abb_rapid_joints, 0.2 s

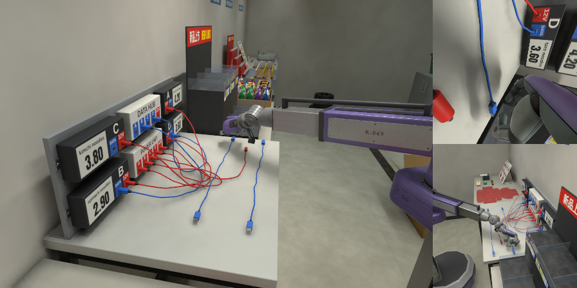R joints 56 82 155 -29 -28 -35, 434 -699 884, -36 -72 -60, 92 -39 -9, 9, tips 18 28 104, 18 68 106, 6 36 87, -9 31 78, -18 32 70. Torso joints 618. Base. Camera 763 487 1354, -19 -90 -39, -98 20 2
MoveAbsJ [56.1,81.6,155.0,-29.1,-27.7,-35.1], vmax, fine, tool0;
g_MoveTo 9.0;
Set_thumb [17.5,27.9,104.2];
Set_index [17.7,67.5,105.6];
Set_middle [6.2,36.3,86.7];
Set_ring [-8.5,31.4,78.2];
Set_little [-18.2,32.1,70.2];
Set_torso [618.4];
Set_base [0.0,0.0,0.0];

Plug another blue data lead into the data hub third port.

MoveAbsJ [56.4,80.5,171.7,-30.0,-29.4,-36.1], vmax, fine, tool0;
g_MoveTo 9.1;
Set_thumb [17.5,27.8,104.2];
Set_index [17.7,66.7,105.6];
Set_middle [5.8,35.6,85.8];
Set_ring [-8.6,31.3,77.8];
Set_little [-18.0,32.3,70.7];
